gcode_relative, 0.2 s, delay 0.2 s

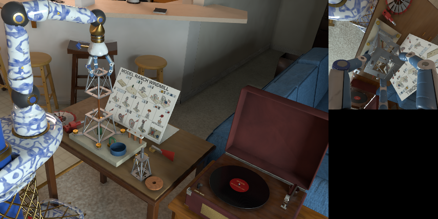R 339 -178 389, 0 0 -100, 97 -23 0, 75, tips 0 -41 146, 41 24 146, -41 24 146. Base. Camera -813 -949 1009, 81 30 -51, 39 -92 8

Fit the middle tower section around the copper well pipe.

G91 G1 X-0.1 Y-0.5 Z-33.0 A0.0 B0.0 C0.0 S59.9
